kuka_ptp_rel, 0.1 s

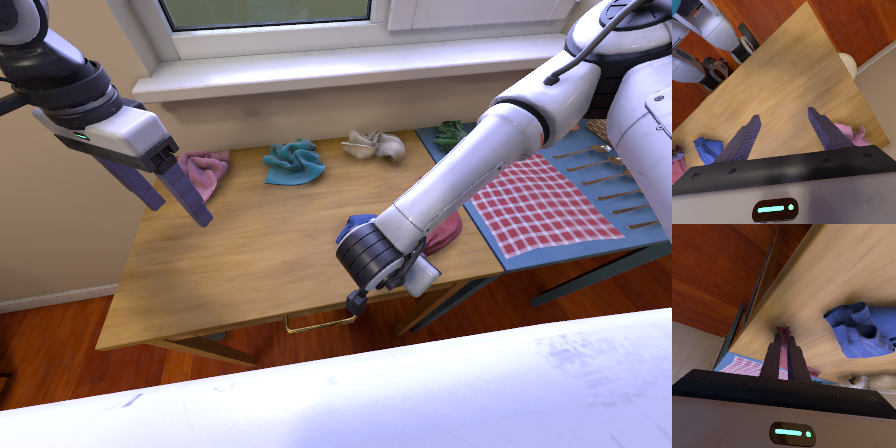R joints 101 15 -124 130 -106 99 -5, 344 -207 837, 33 -55 -77, 85 52 0, 12. L joints 94 49 -77 112 98 -104 35, 413 213 978, 0 0 -100, 47 88 0, 88. Torso joints 318. Base. Head -8 55. Camera 141 -10 1276, 57 -8 -82, -14 -99 0

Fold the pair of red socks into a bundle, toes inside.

R: PTP_REL {A1 -0.16, A2 -0.01, A3 -0.09, A4 -0.29, A5 0.03, A6 -0.04, A7 -0.06}
R: GRIP(8.7)
L: PTP_REL {A1 -0.02, A2 -0.03, A3 -0.02, A4 -0.06, A5 -0.02, A6 0.01, A7 -0.04}
